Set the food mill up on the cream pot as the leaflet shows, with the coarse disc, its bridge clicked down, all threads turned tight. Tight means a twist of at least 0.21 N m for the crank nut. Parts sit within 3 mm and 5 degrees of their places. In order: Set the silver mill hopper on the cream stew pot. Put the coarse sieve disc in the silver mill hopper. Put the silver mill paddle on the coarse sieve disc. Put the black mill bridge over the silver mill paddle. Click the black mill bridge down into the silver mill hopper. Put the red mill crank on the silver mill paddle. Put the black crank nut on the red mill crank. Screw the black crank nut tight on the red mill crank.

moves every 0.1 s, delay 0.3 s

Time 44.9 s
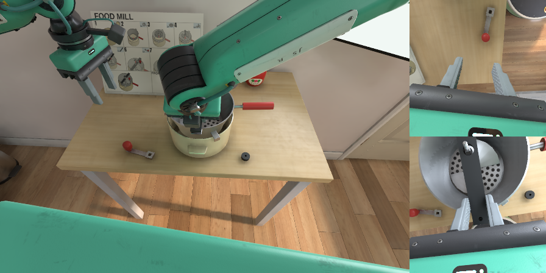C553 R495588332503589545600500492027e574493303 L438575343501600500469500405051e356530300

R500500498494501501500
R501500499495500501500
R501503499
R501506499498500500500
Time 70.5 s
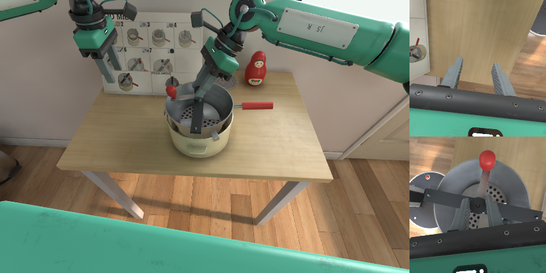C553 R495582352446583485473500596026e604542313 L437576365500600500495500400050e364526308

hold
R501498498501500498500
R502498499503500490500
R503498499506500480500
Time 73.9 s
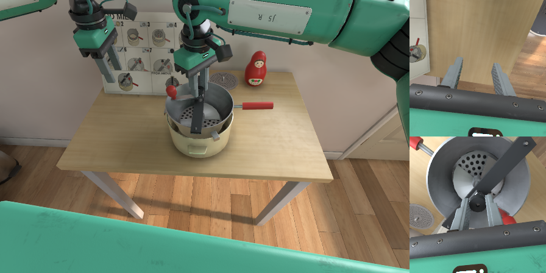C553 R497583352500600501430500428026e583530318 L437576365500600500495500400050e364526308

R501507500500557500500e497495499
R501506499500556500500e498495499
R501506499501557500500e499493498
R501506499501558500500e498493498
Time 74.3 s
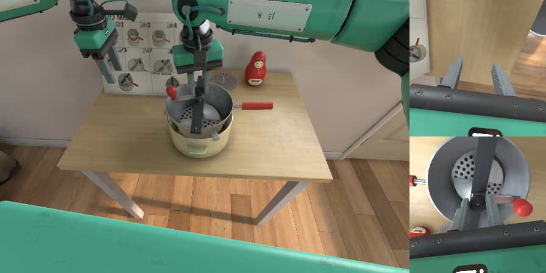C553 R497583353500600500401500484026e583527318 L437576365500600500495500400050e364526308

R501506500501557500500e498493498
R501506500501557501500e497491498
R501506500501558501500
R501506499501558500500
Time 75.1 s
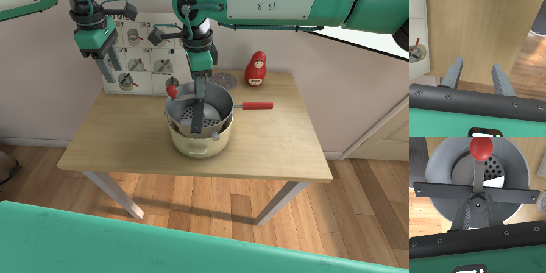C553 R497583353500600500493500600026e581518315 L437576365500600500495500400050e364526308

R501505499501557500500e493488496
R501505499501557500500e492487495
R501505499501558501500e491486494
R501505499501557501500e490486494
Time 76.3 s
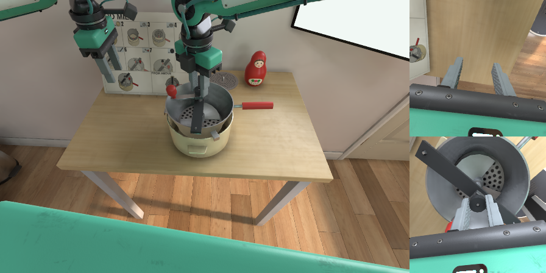C553 R497584353500600500565500424026e571497306 L437575365500600500495500400050e364526308

hold
hold
R501501499
R501499499501500500510
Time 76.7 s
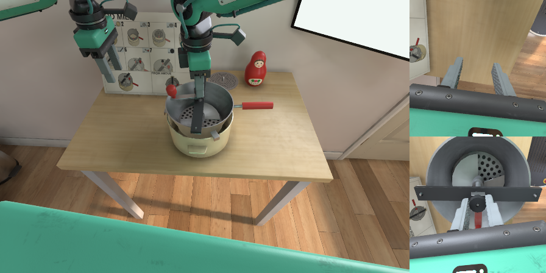C553 R497584353501600500510500400026e566491303 L437575365500600500495500400050e364526308

hold
hold
R500498498
R500497498500497500500
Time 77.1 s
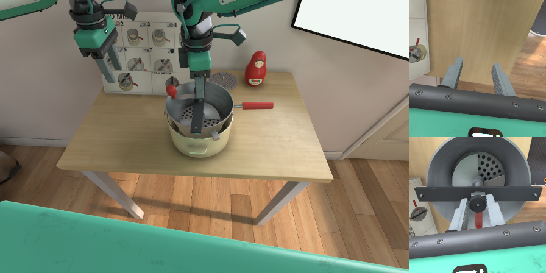C553 R497584352500600500509500400036e567491302 L437576365500600500495500400050e364526308

R501498499500478500500
R501500499499457500500
R502500499499447500500
R502500499500446500500
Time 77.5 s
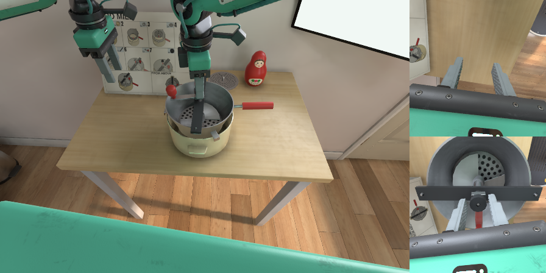C553 R497583352501600500511500401036e566491302 L437575365500600500495500400050e364526308

R501500499500446500500e509517510
R500499498500446499500
R500499499500445499500
R501500499499445500500
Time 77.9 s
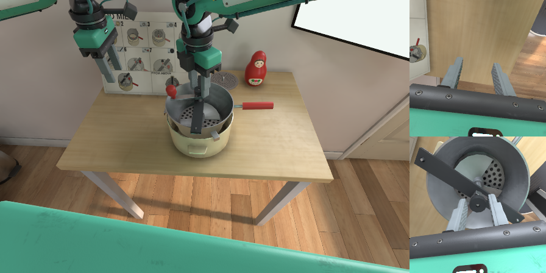C553 R497583352500600500572500431036e573498306 L437575365500600500495500400050e364526308

R502500499499446500500
R501499498500446500500
R500499498500446500500
R500500498499446500500e503515507
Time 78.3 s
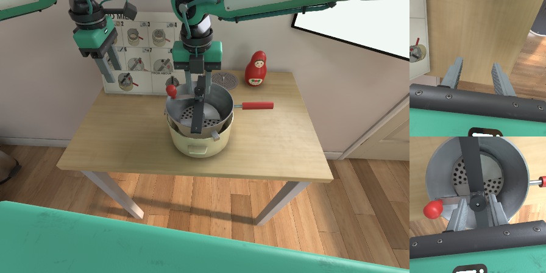C553 R497583352500600500600500505036e577505310 L437575365500600500495500400050e364526308

R501500499499445500500
R501499499500445500500
R501500499500446500500
R501499499500445500500
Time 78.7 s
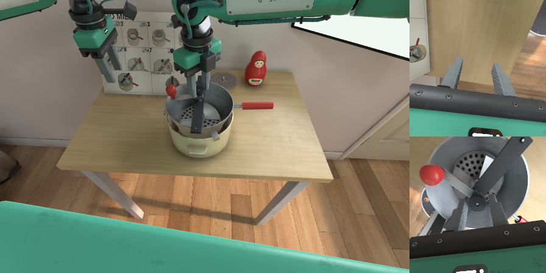C553 R497583352500600500566500575036e580512313 L437576365500600500495500400050e364526308

R501500498500446499500
R500499498500446499500e500512504
R500499499499445500500
R501499499499445500500
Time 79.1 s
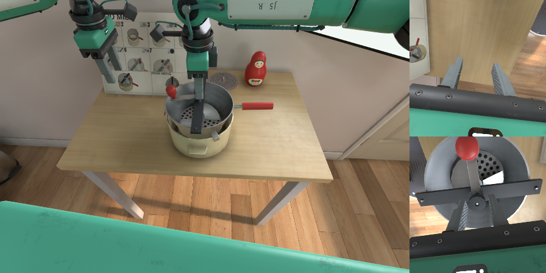C553 R497583352500600500482500598036e582520315 L437576365500600500495500400050e364526308

R502500499499445500500e500511503
R501500498500446500500
R500499498500445500500
R501499499500445499500
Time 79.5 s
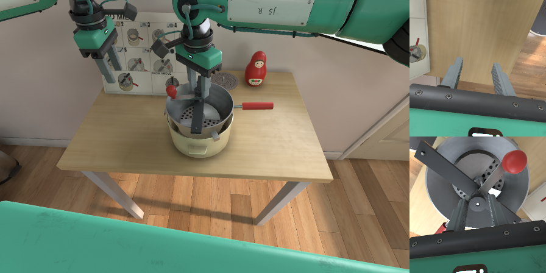C553 R497583352500600500422500563036e583524317 L437576365500600500495500400050e364526308

R501499499500446499500
R501500499499449500500e500508502
R501499499499467500500
hold
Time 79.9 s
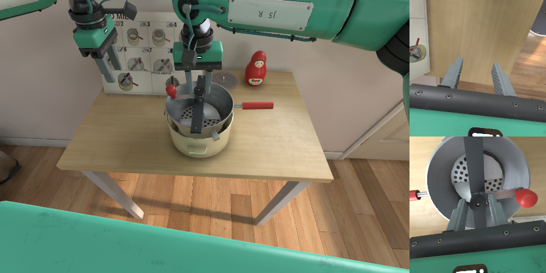C553 R497583352500600500401500488036e583528318 L437575365500600500495500400050e364526308

hold
hold
R500499498500500500464
R499500498
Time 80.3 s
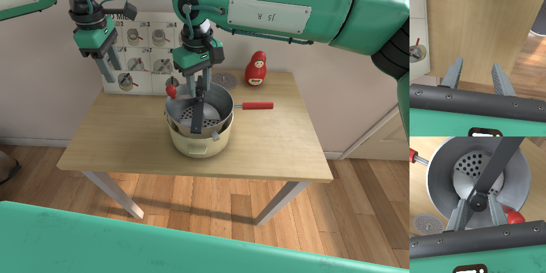C553 R497583352500600500418500442036e583529318 L437576365500600500495500400050e364526308

R499503498
R500505499501504500500
R500506499501522501500
R500506499500542501500
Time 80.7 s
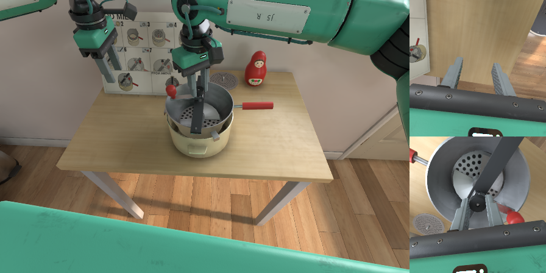C553 R497583352500600500418500442026e583529318 L437576365500600500495500400050e364526308

R500506499500553501500
R500506499500556500500
R500506499500555500500e499493498
R500505499501556501500e499492498
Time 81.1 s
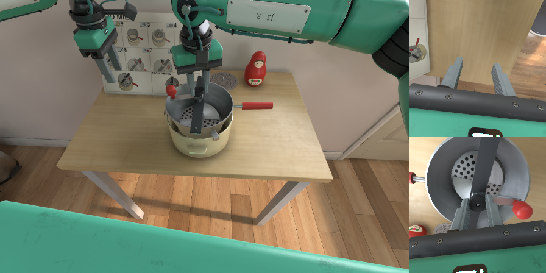C553 R497583353500600500402500480026e583529318 L437576365500600500495500400050e364526308

R500505499501556501500e499492498
R501505499501555501500e498492498
R501505499501555500500
R500505499501555500500
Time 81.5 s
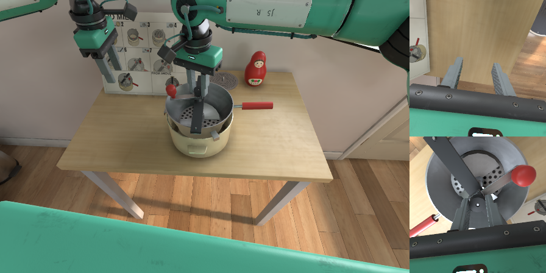C553 R497583353500600500418500557026e582524317 L437576365500600500495500400050e364526308

R500505499501555501500
R501505499501556501500
R501505499501555501500e496489497
R500505499501555500500e494487496
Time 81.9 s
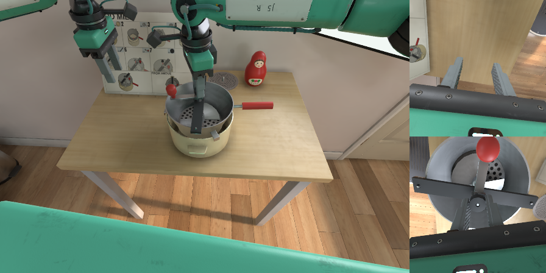C553 R497583353500600500484500599026e581520316 L437576365500600500495500400050e364526308

R500505499501555500500e493488496
R501505499501556500500e493488496
R501504499500556500500e493488496
R501504499501555501500e492488496
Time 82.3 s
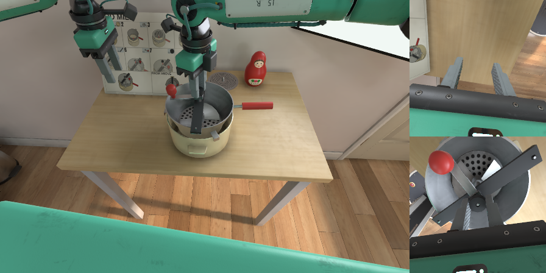C553 R497584353500600500567500574026e579513314 L437576365500600500495500400050e364526308

R500504499501555500500e491487495
R500504499501555500500e490486494
R500504499501555501500e489486494
R500504499501555501500e489486493
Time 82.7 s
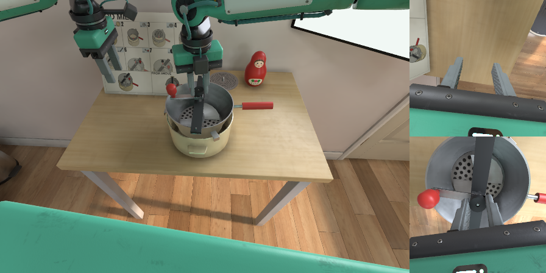C553 R497584352500600500600500502026e577506311 L437576365500600500495500400050e364526308

R500504499501556501500e487485493
R500504499501556501500
R500504499501555501500
R500503500501552501500
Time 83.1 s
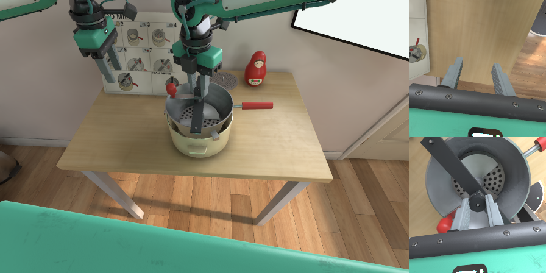C553 R497584352500600500577500437026e574501308 L437575365500600500495500400050e364526308

R500503500500532500500
R500503500500512500500
hold
R500503499501501500500
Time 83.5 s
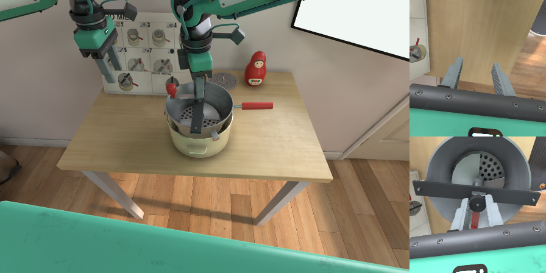C553 R497584353500600500511500401026e568493304 L437576365500600500495500400050e364526308

hold
hold
R500501499 L507500497500500493500
R500499499501500500510 L515501495500500485500
L522503493499500475500
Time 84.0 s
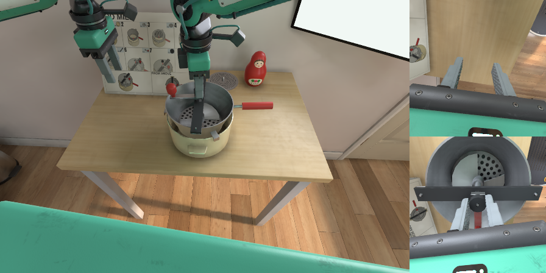C553 R497584352500600500509500400026e567493304 L437576365500600500495500400050e364526308

R500499499500496500500 L529503491499500468500
R501499498500478500500 L532502490499500464500e480527480
R501499499500458500500 L532500490499500463500e482524479
R502500499500448500500 L531498491499500462500
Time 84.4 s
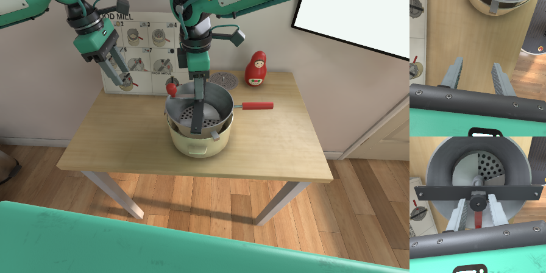C553 R497584352500600500510500400036e567492303 L444577363527596498495500400050e360530305

R502500499499445500500 L530498491498500462500
R501500499500446500500 L527497492498500464500
R501500499500446500500e507517510 L523497493499500468500
R501499498500445499500 L517497494500499476500
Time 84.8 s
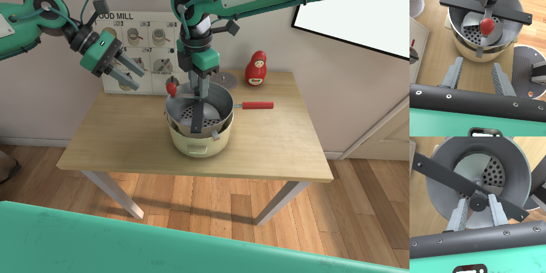C553 R497583352500600500565500424036e572497306 L457577359572569496494500400050e353541297

R501499498500446499500 L512498495500499484500
R501500499499446500500 L507499497499500492500
R501500499499445500500
R501500499500445500500
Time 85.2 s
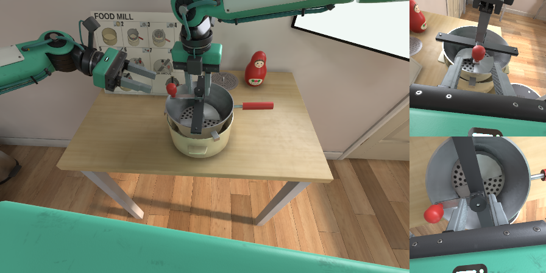C553 R497584352500600500600500504036e577507311 L466576356594533495495500400050e350551293

R501499498500446500500e503514506
R501499498500445500500
R500499499499445500500
R501500499499445499500
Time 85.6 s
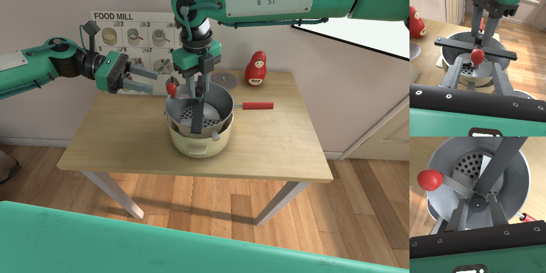C553 R497584352500600500573500568036e580512313 L467576356595531494494500400050e350552293

R501500499500446499500e500512504
R500499498500446500500
R501499498499446500500
R501499499499445500500
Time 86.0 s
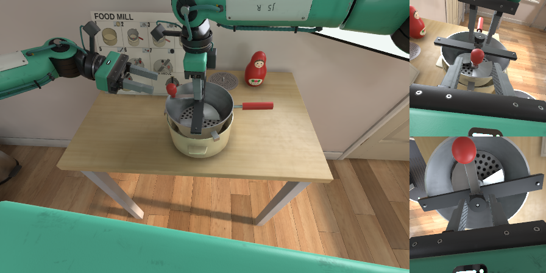C553 R497584352500600500501500600036e581519315 L467577356595531494494499400050e350552293

R501500499500446500500
R501500499500445500500e499509503
R501500498499446499500
R501499499499445499500
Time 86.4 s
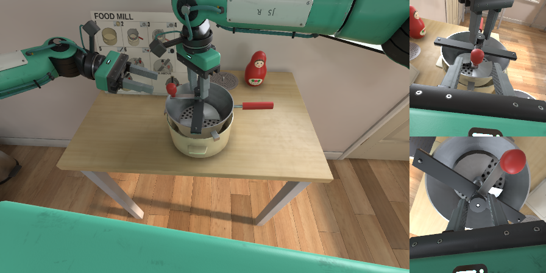C553 R497584352500600500429500570036e582523317 L467576356595531494494500400050e350552293

R500499499500445500500
R501499499500446500500
R501499498500449500500
R501499498499467500500
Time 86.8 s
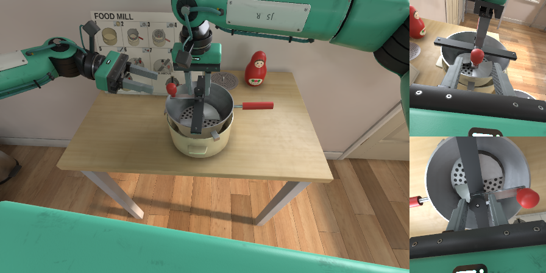C553 R497584352500600500400500497036e583527318 L467576356595531494494500400050e350552293

hold
R500499499500498500500
hold
R501499499
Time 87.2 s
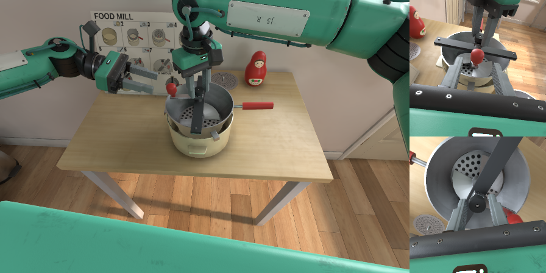C553 R497584352500600500418500443036e583531318 L467576356595531494494500400050e350552293

hold
hold
L502499498
hold
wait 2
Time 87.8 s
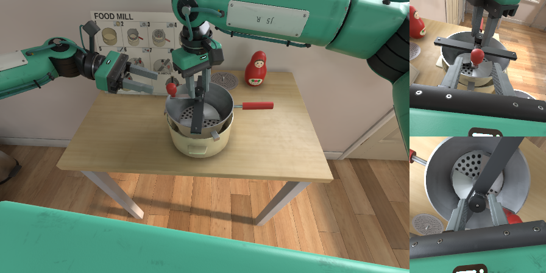C553 R497584352500600500418500442036e583531319 L467576356595531494494500400050e350552293

R501499499500500500464 L507502498
R501500499 L514505497
R501502500 L520507497
R501505500500504500500 L521506497
R501506499501523500500e498497500 L521506498501499499500
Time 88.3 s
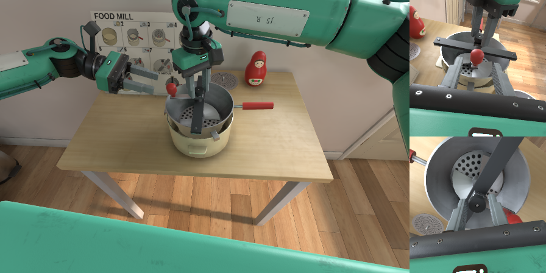C553 R497584352500600500418500442033e583531319 L468577356595531494494500400050e350552294

R501506499501543500500e499494499 L520506499
R501506499501553500500e498494499 L516505499500500500500
R501506500500555500500e498495499 L512503499
R501506499500556500500
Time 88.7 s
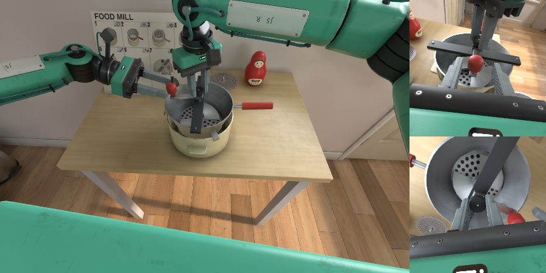C553 R497584353500600500411500454026e583531319 L476580355595531495494500400050e353553299

R501506499501555500500 L502499499500500500480
R501505499501555500500
R501505499500555500500
R501505499500555500500e497491498
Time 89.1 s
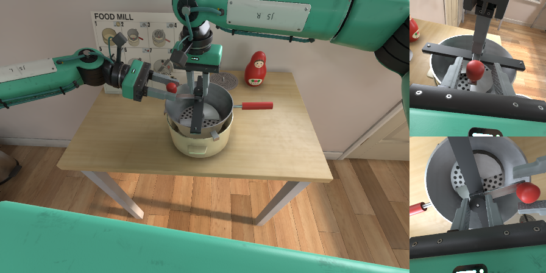C553 R497584353500600500405500530026e583527318 L481582355595531495494500400050e355553303

R501505499501555500500
R501505499501555500500
R501505499501555500500
R501505499501556500500
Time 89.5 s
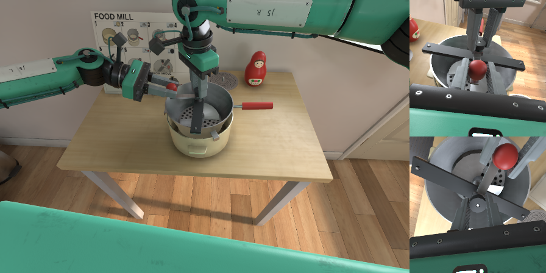C553 R497584353500600500455500589026e582523317 L481582355595531495494500400030e355553302

R501505499501556500500e495488496
R501505499501555500500e494487496
R501505499501555500500e494488496
R501504499501554500500e493488496
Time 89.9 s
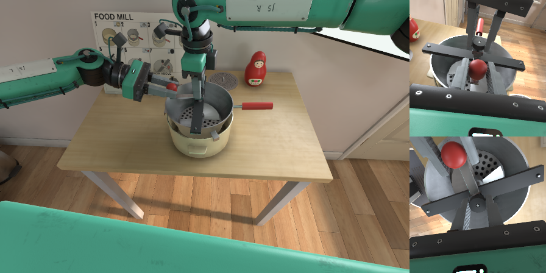C553 R497584353500600500534500594026e581518315 L481582355595531495494500400030e355553302

R501504499501556500500e494487495
R501504499501556500500e492487495
R501504499501555500500e491487495
R500504499501555500500e489486495
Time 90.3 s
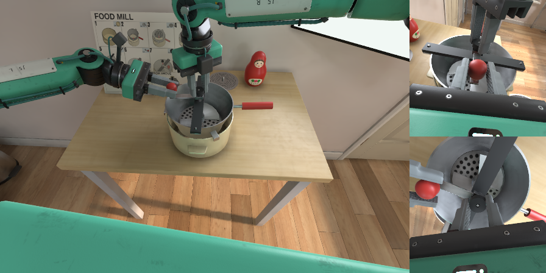C553 R497584353500600500591500541026e579511313 L481581355595531495494500400030e355553302

R500504499501555500500e489486494
R501504499501555500500e488486493
R501504499501556501500e488485492
R501504500501555501500e486484492
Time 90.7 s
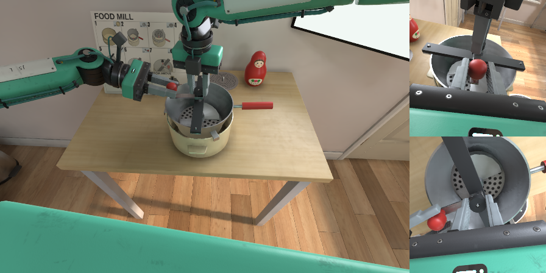C553 R497584353500600500593500463026e576505310 L481581355595531495494500400030e355553302

R500503500501551501500
R500503500500533500500
L501500500
hold
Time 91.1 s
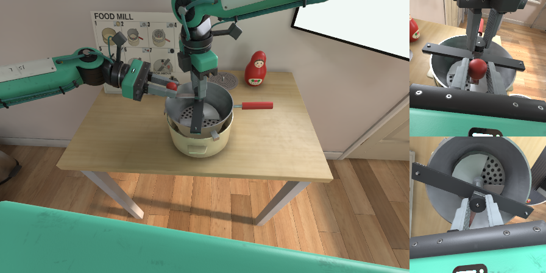C553 R497584353500600500537500407026e571497306 L481581355595531495494500400030e355553302

R501503499
hold
R501501499501501500500
R501499499501501500510
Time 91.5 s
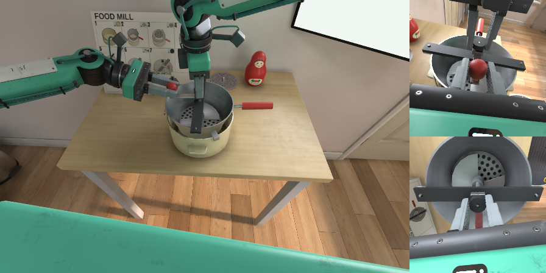C553 R497584353500600499509499400026e569495305 L481582355595531495494500400030e355553303

hold
hold
hold
R501499498500496500500
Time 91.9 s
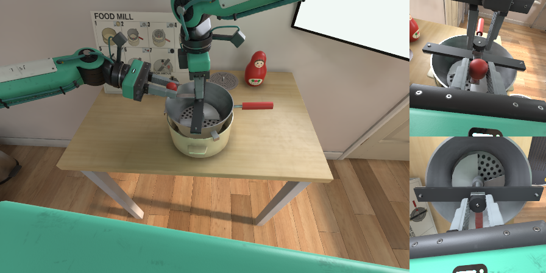C553 R497584352500600500509500400036e569494305 L481582355595531495494500400030e355553302

R501499499500477500500
R501499499500457500500
R501500499499447500500
R501500498499446500500
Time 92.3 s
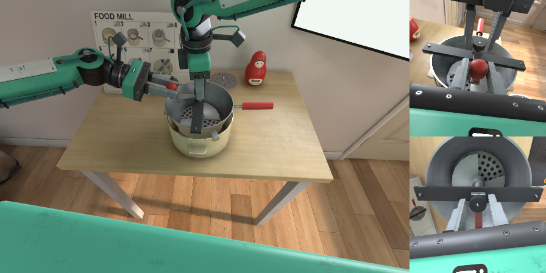C553 R497584352500600500514500401036e569494305 L481582355595531495494500400030e355553302

R500500499500446500500
R500499498500446500500
R501499498500446499500
R501499499500445499500
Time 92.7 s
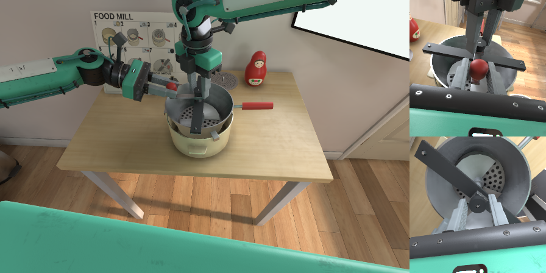C553 R497584352500600500579500439036e575502308 L481582354595531495494500400030e355553302

R501500499499445500500e504516507
R501500498499445500500
R501500499500445500500
R501499499500446500500
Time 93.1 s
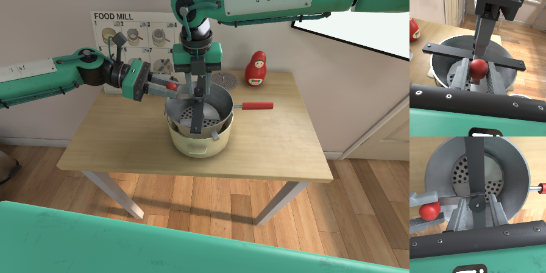C553 R497584352500600500599500514036e578509312 L481582354595531495494500400030e355553302

R501499499499445500500
R501499498499445500500
R500500498500446500500e501512504
R500500499500445500500
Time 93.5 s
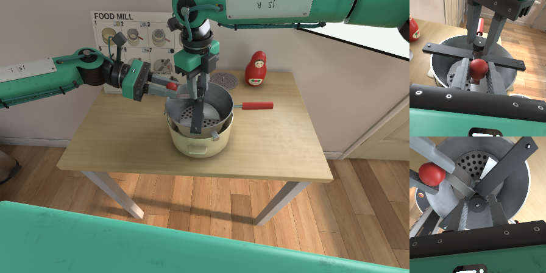C553 R497584353500600500558500581036e581515314 L481582354595531495494500400030e355553302

R501500499500446499500
R501499499500446500500
R501499498499445500500
R501499498499445500500e500510503
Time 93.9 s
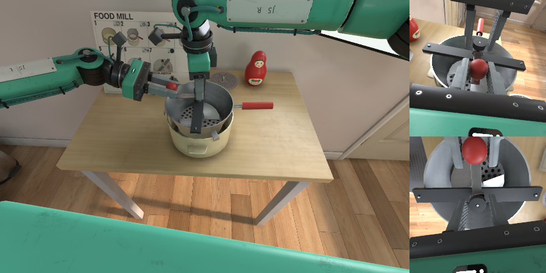C553 R497584353500600500482500598036e582520316 L481581354595531495494500400030e355553302

R501500499500446500500
R501499499500445500500
R501499498500445499500
R500499499500445499500
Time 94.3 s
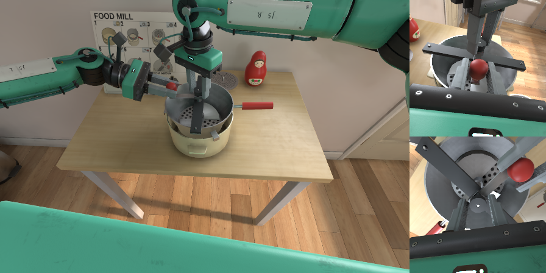C553 R497584352500600500416500555036e583526317 L481581354595531495494500400030e355553302

R500500499499446499500
R501500499499449500500e499507502
R501499499500468500500
R501499498500489500500
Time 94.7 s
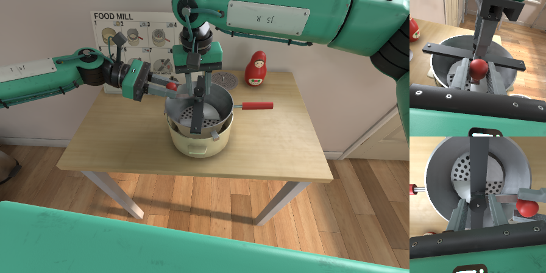C553 R497584352500600500403500478036e583530318 L481582354595531495494500400030e355553302

R501499498500498500500
hold
hold
R501499499500501500464
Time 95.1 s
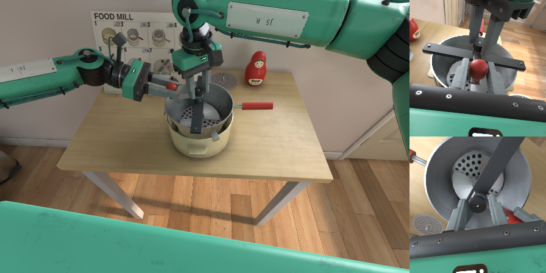C553 R497585352500600500418500442036e583532319 L481582354595531495494500400030e355553302

hold
R501499499500500500500
hold
hold
R501502498
